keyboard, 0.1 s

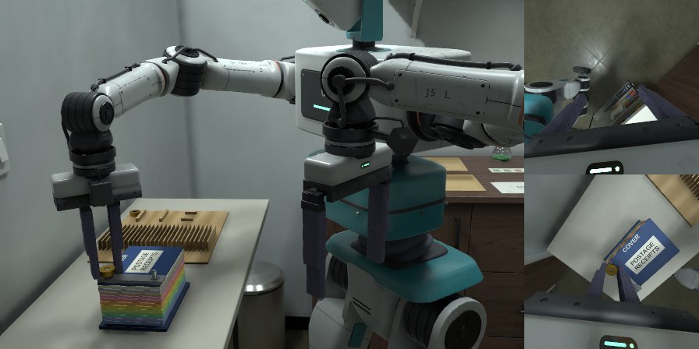R -269 399 814, 0 100 0, 90 0 44, 25. L 105 341 670, 0 100 0, -71 0 -70, 122. Base. Camera 505, -1 29 96, 100 3 0

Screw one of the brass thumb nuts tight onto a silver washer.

R> e2 x5
